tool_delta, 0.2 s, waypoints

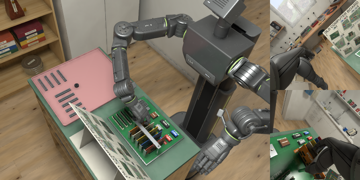R 77 1092 703, 0 100 0, 84 0 -54, 51, tips 13 5 105, 20 69 105, 5 68 105, -8 34 55, -18 33 50. L 287 861 397, 0 100 0, 79 0 61, 81, tips 13 10 103, 18 -89 104, 3 -90 105, -11 -90 102, -24 -88 86. Base. Camera 1202, 3 78 63, 100 -4 0

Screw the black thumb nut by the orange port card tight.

R496516499500500500492t500508500i500501500m500500500r500499501l500500500 L499500500
